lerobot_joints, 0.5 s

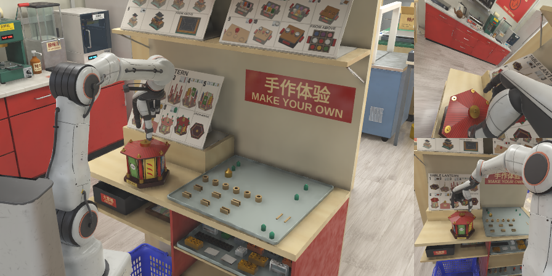R joints 11 7 97 17 66 -82, 631 8 208, -1 2 -100, 78 62 0, 70, tips 22 5 177, 21 131 179, 9 62 105, -14 57 93, -31 56 84. Torso joints 453. Base. Camera -814 -572 831, 90 21 -39, 22 -97 0
{"j1.pos": 11.4, "j2.pos": 7.2, "j3.pos": 96.8, "j4.pos": 17.0, "j5.pos": 65.6, "j6.pos": -82.3, "grip.pos": 51, "thumb_x.pos": 21.5, "thumb_y.pos": 5.0, "thumb_z.pos": 177.0, "index_x.pos": 21.4, "index_y.pos": 130.8, "index_z.pos": 178.7, "middle_x.pos": 8.7, "middle_y.pos": 61.7, "middle_z.pos": 104.7, "ring_x.pos": -14.1, "ring_y.pos": 57.3, "ring_z.pos": 93.1, "little_x.pos": -30.5, "little_y.pos": 55.8, "little_z.pos": 83.8, "t1.pos": 453.1, "forward.pos": 0.0, "left.pos": 0.0, "turn_left.pos": 0.0}

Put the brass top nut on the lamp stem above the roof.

{"j1.pos": 12.2, "j2.pos": 7.1, "j3.pos": 95.3, "j4.pos": 16.0, "j5.pos": 67.7, "j6.pos": -82.6, "grip.pos": 42, "thumb_x.pos": 21.5, "thumb_y.pos": 15.0, "thumb_z.pos": 176.9, "index_x.pos": 21.4, "index_y.pos": 120.0, "index_z.pos": 178.6, "middle_x.pos": 8.7, "middle_y.pos": 62.0, "middle_z.pos": 106.0, "ring_x.pos": -14.1, "ring_y.pos": 56.7, "ring_z.pos": 93.6, "little_x.pos": -29.4, "little_y.pos": 55.7, "little_z.pos": 84.4, "t1.pos": 453.1, "forward.pos": -0.1, "left.pos": -0.1, "turn_left.pos": 0.0}
